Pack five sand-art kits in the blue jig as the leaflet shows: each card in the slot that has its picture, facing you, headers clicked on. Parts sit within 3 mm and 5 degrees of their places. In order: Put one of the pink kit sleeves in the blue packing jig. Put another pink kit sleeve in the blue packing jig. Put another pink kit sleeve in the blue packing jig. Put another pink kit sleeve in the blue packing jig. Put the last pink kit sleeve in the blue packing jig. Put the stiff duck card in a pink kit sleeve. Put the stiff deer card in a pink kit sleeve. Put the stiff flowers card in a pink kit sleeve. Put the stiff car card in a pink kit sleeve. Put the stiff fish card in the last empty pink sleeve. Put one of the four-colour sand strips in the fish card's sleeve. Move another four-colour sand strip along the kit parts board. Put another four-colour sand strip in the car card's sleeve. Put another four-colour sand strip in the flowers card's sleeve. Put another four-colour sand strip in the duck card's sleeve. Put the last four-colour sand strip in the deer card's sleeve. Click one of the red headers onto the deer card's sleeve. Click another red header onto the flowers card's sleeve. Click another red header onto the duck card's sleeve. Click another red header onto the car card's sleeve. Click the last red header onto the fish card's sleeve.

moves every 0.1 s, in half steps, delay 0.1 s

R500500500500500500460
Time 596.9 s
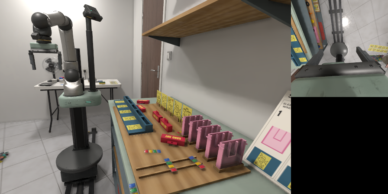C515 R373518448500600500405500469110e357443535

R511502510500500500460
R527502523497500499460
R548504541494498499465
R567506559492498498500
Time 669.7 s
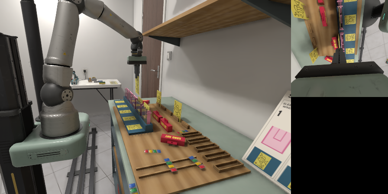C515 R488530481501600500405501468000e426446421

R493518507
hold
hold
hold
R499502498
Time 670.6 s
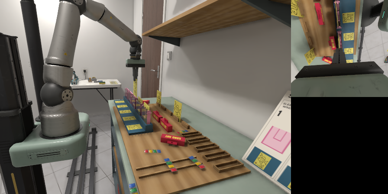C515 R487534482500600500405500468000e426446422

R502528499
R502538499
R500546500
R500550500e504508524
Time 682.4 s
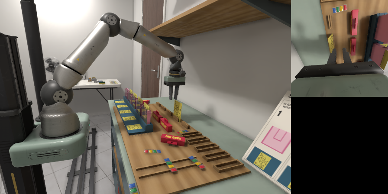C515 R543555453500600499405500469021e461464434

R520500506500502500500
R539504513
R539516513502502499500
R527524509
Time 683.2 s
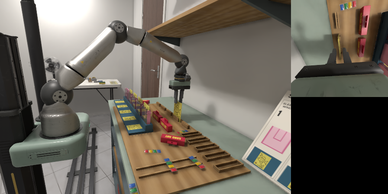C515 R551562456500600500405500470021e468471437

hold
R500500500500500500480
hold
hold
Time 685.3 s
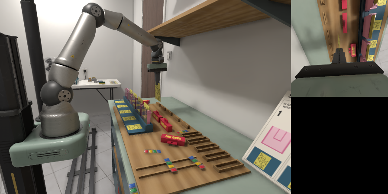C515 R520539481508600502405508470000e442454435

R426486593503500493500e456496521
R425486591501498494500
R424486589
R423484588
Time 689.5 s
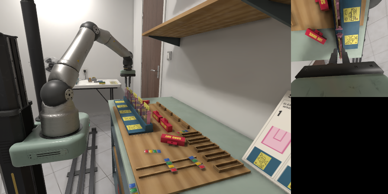C515 R469552536500600500406500467014e427466460

R532464461503484501500
R549482440506474501500
R563500421505466504520
R568514413506462506500
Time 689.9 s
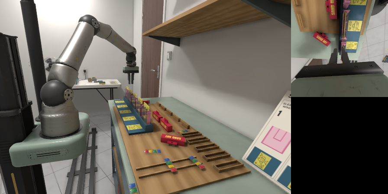C515 R477547526499600503412500453014e429462453

R570520410506462506500
R574520407506462506500
R572522408506460506500
R572524406506460506500
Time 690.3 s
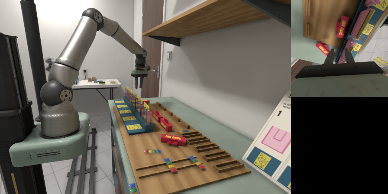C515 R495552503492599507432500427034e441457441

R571522407504460507500
R572522408504460507500
R571522407504460507500e549514480
R571522404503462508500
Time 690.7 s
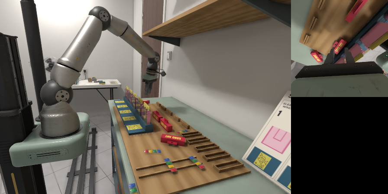C515 R511557482485599508458501409034e451458434

R572524406502462506500
R572524406502460506500
R571522404501460509500
R572522406501460509500
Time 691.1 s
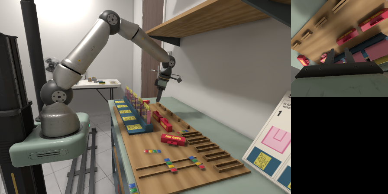C515 R525562463479598504483500401034e461462431

R572522406500460507500
R573522403500460507500
R571524404498462508500
R569524408497462507500
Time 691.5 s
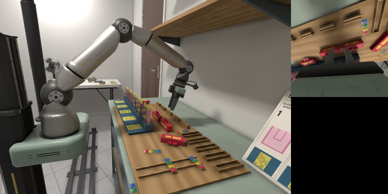C515 R543567439471596496517501401034e479474423

R565528416499464506500
R557532423499470506500
R543536441498478504500
R524536468498486501500
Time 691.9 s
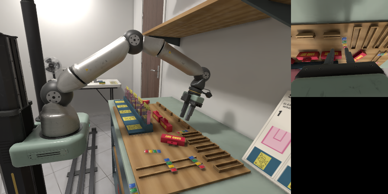C515 R554573423469594489538501407034e488483419

R511528488
hold
hold
hold
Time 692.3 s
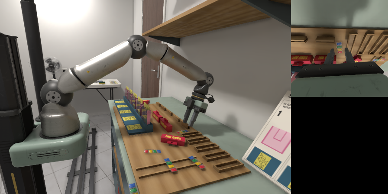C515 R557578421469594487542501409034e492488417

R500500500
R500504500
R500520500498498501500
R501536502
R501540502
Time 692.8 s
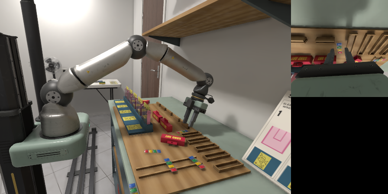C515 R557581421469594486542500409034e493490418

R500532500
R500518500
hold
R500500500
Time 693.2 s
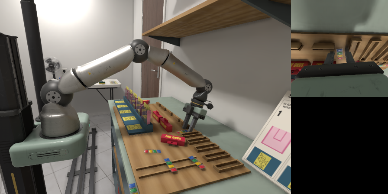C515 R557586421469594486542500409034e494492418

R500500500499500498479
hold
hold
hold
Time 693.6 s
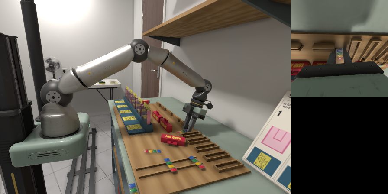C515 R557586421470594485542499409022e494492419

hold
hold
R500478500
R497454502
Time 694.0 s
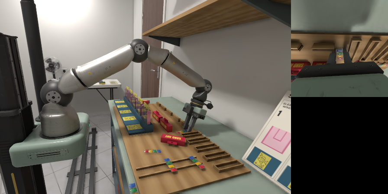C515 R557586421470594485542500409022e493491419

R485434510502500496500
R470426519505502492500
R453420530505502490500
R441422538507500486500
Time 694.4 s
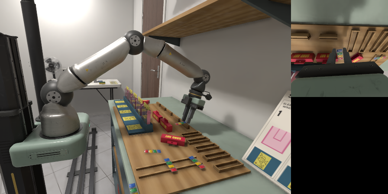C515 R553573423473595487542500409022e487481418

R433424543508500483500
R426422548509502480500
R423426554510502479500
R421430558512502478500
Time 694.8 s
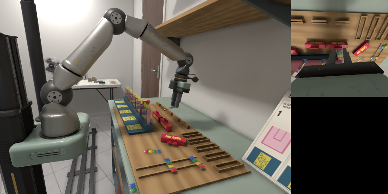C515 R539556433486599493541499409022e467461417

R420438564511502476500
R418446569512502474500
R417456575513502472500
R419464581514502470500
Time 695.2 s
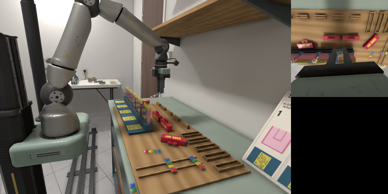C515 R521542447505600502539500408022e441448413

R422476586515502469500
R422484589515502469500
R424490592514502467500
R424494592514502467500
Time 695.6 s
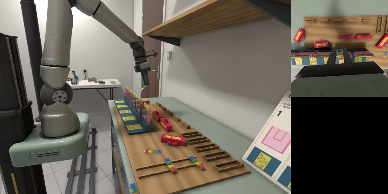C515 R503536466529595512538500407022e423443406

R425496594514502467500
R426496595514504467500
R429498596515504464500
R434498600515502464500
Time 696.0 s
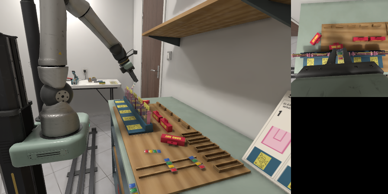C515 R486535487553582521536500407022e417442406

R437500605515502464500
R443502608517504463500
R450506611516504461500
R459510610516502461500
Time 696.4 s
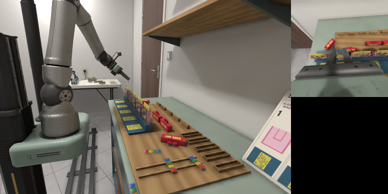C515 R472535510574562527534500406022e421445421

R469518603513502465500e503554622
R483524587512502471500
R499528560507500481500
R512530530503500491500
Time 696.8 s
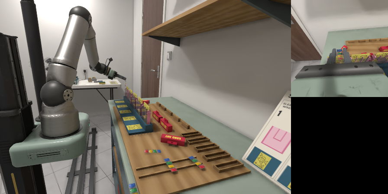C515 R464539532587538530532501405022e423456447

R513518509
R506506501
hold
hold
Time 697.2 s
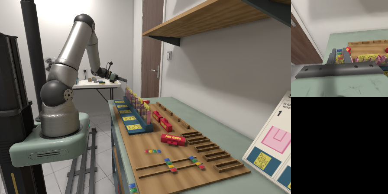C515 R466543536589534531533501405022e424461453

R502502499
R502506499498502501500
R502512499
R500516500
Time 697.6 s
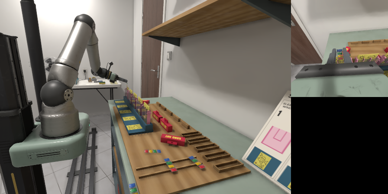C515 R466544536589535530532501405022e424461454

R500522500
R500528500
R500536500
R500540500
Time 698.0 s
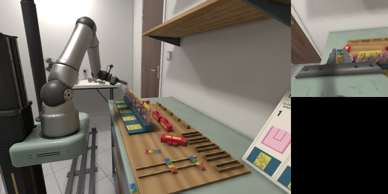C515 R466549536589535530532501405022e424463456

R502536499
R502530499
R500516500
R500506500
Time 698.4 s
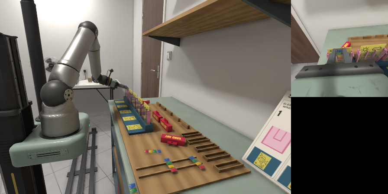C515 R467557536589535530532500405022e425467461

R500500500
hold
R500500500500500500510
hold
hold
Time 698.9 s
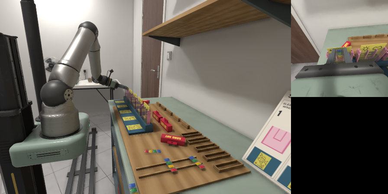C515 R467557536589535530532501405032e425467461

hold
R497498499
R484494494
R473492484498500504500
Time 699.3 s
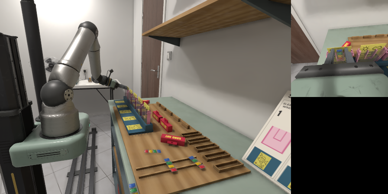C515 R466557536589535530532500405032e425467461

R477498460493500519500
R488506437488500536500
R500512412481500552500
R505520397476500566540
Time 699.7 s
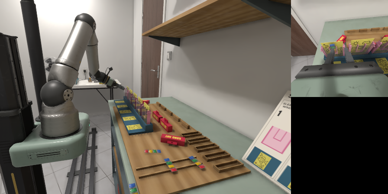C515 R462557525580553527532500405032e425460453

R507520389476500570540
R507520389478500569532
R510516386479500563500
R512514385480500558500
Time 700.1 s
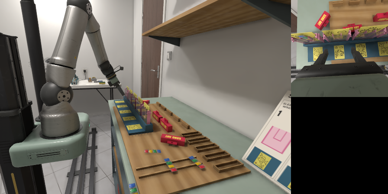C515 R464562497539591513532500405078e430447424

R514512381483500551500
R516510380487500542500
R517510379488500534500
R521510377490500525500
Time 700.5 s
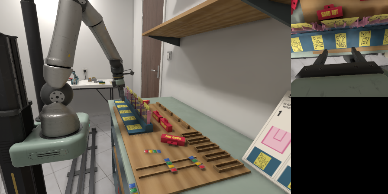C515 R467564474510599504532501405078e430445413

R524510378494500516500
R525510379
R526508381
R526508381498500501500
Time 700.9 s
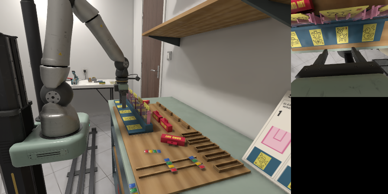C515 R473566444501600501532501405078e423443404

R526508381
R527510380
R527508380
R527508380
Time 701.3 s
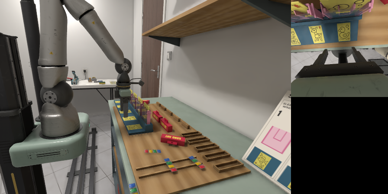C515 R478568421500600501532501405078e420442401

R527508380
R526510381
R527510380
R527508380
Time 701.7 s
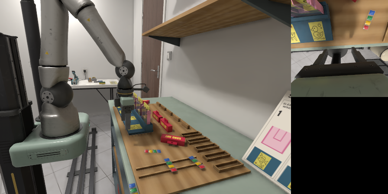C515 R483570395500600501532501405078e423442397

R529508379
R527510380
R529510379
R529510379e548516450
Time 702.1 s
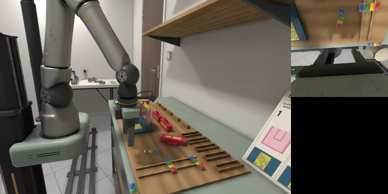C515 R490572365500600501532501405078e435445389

R527510383
R526512388498502501500
R523518399
R520526413
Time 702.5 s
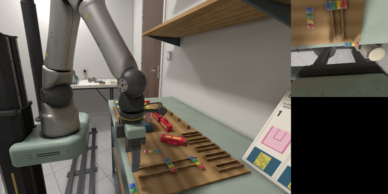C515 R495574343500600501531501405078e443449379

R512530445
R507530474
R503518491
hold
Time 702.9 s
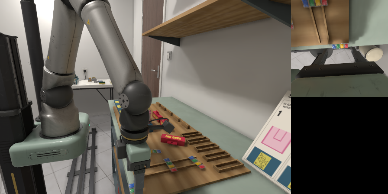C515 R497580332500600501531501405078e451454371

hold
hold
R500520500499500498500
R500540500
R500542500
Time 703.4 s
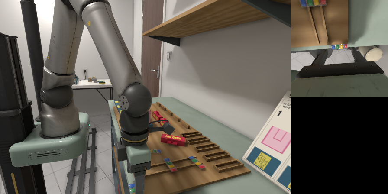C515 R497582332500600500531500405078e452455370

R500534500
R500518500
hold
R500500500
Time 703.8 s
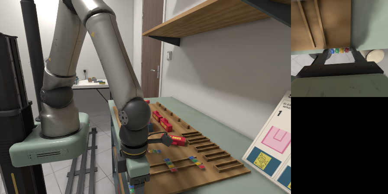C515 R497590332501600500531500405078e456458367

R500500500500500500477
hold
hold
hold
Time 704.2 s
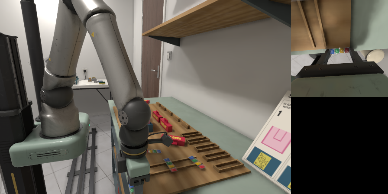C515 R497589332501600500531500405065e456458367

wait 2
R499480503500502500500
R500460512500504500500
R499458539500512500500
R498470570500520500500
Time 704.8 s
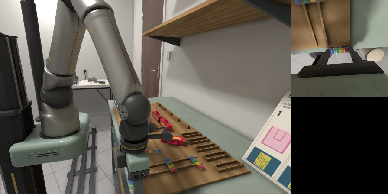C515 R497584334501600500529500404065e452454372

R497482599500528500500
R498492618501534502500
R496498626501536502500
R496500626501536502500
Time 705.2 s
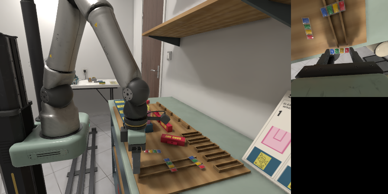C515 R496580357500600499506499400065e448449386

R497502614501532502500
R498504596502528499500
R498510568502520499500
R497516540501512502500
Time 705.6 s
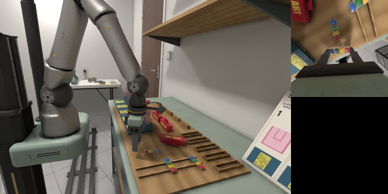C515 R496581379500600499485499401065e446448393

R500520519
R500522504
R500520500
R500516500
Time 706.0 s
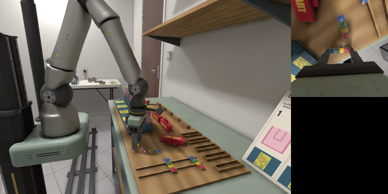C515 R496586384499600500479500402065e451450395

R500508500
hold
hold
hold
R500500500500500500513
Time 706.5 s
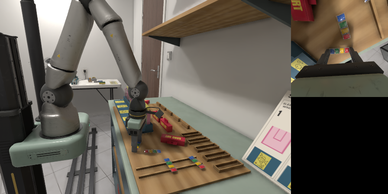C515 R496587385499600500480500402065e452450395

hold
hold
hold
R500496500
